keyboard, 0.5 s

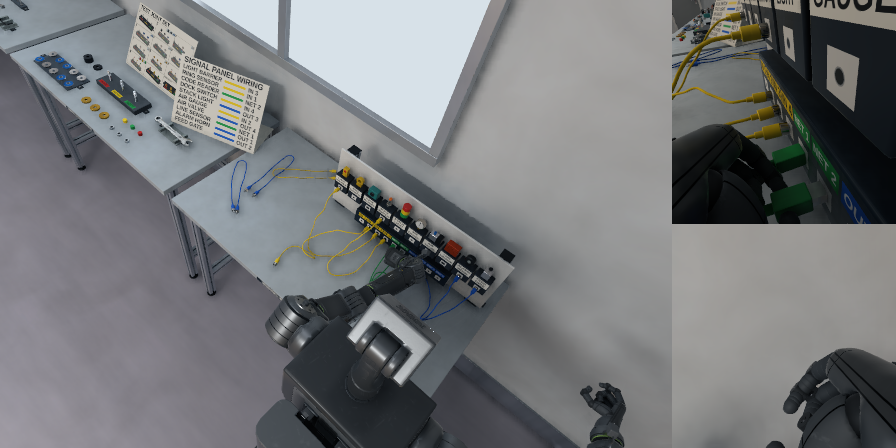R 762 1002 327, -21 26 94, 98 0 22, 14, tips 14 21 90, 15 58 92, 5 36 63, -8 34 55, -18 33 50. L 402 1340 883, 34 83 44, 79 0 -62, 5, tips 13 -26 90, 15 -49 93, 5 -38 53, -8 -36 48, -18 -35 43. Base. Camera 1390, 10 79 60, 99 -13 0

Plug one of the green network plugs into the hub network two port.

L> x5 thumb 1 -5 -2 index 1 4 -3 middle 0 0 -1
